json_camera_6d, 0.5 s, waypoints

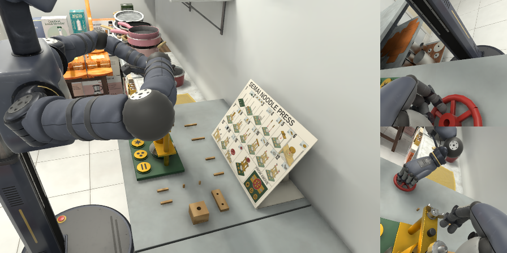R -106 -76 957, -4 82 57, 4 -57 82, 69, tips 15 6 124, 23 91 126, 6 89 125, -10 41 66, -21 39 59. L -238 -60 1299, -4 82 58, 55 -47 70, 23, tips 15 -21 124, 15 -73 125, 6 -43 74, -10 -41 66, -21 -39 60. Base. Camera 726, 4 -82 -57
{"right": {"position": [-0.106, -0.076, 0.957], "rotation": [-0.998, -0.056, 0.014, 0.044, -0.572, 0.819], "gripper": 0.069, "thumb": [0.015, 0.006, 0.124], "index": [0.023, 0.091, 0.126], "middle": [0.006, 0.089, 0.125], "ring": [-0.010, 0.041, 0.066], "little": [-0.021, 0.039, 0.059]}, "left": {"position": [-0.238, -0.060, 1.299], "rotation": [-0.837, -0.339, 0.429, 0.546, -0.467, 0.696], "gripper": 0.023, "thumb": [0.015, -0.021, 0.124], "index": [0.015, -0.073, 0.125], "middle": [0.006, -0.043, 0.074], "ring": [-0.010, -0.041, 0.066], "little": [-0.021, -0.039, 0.060]}, "base": [0.000, 0.000, 0.000]}

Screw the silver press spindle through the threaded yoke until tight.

{"right": {"position": [-0.105, -0.071, 0.961], "rotation": [-0.981, 0.083, -0.175, -0.191, -0.572, 0.797], "gripper": 0.052, "thumb": [0.015, 0.015, 0.124], "index": [0.023, 0.083, 0.126], "middle": [0.006, 0.079, 0.125], "ring": [-0.010, 0.040, 0.065], "little": [-0.021, 0.040, 0.059]}, "left": {"position": [-0.239, -0.060, 1.300], "rotation": [-0.837, -0.341, 0.428, 0.546, -0.463, 0.698], "gripper": 0.023, "thumb": [0.015, -0.021, 0.124], "index": [0.015, -0.073, 0.125], "middle": [0.006, -0.044, 0.074], "ring": [-0.010, -0.040, 0.065], "little": [-0.021, -0.039, 0.059]}, "base": [0.000, 0.000, 0.001]}
